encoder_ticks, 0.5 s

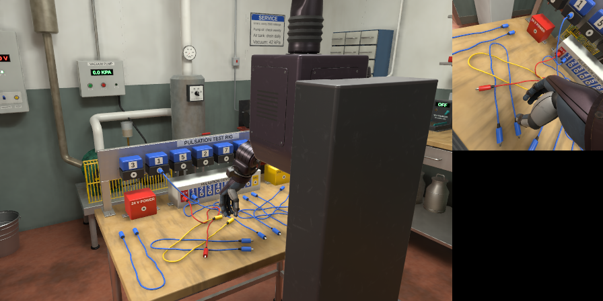R joints 78 28 -125 115 -142 52 -79, 362 -23 926, -35 7 -93, 91 23 -33, 28, tips 13 19 104, 17 60 105, 3 60 105, -11 60 102, -23 62 92. Torso joints 833. Base. Camera -451 455 1414, 83 -47 -28, -49 -87 0
2936,2370,621,3351,428,2639,1146,28,13,19,104,17,60,105,3,60,105,-11,60,102,-23,62,92,833,0,0,2048

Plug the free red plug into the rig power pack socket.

2746,2410,732,3345,184,2544,850,29,13,19,104,17,60,105,4,60,105,-11,60,102,-23,62,92,833,0,0,2048
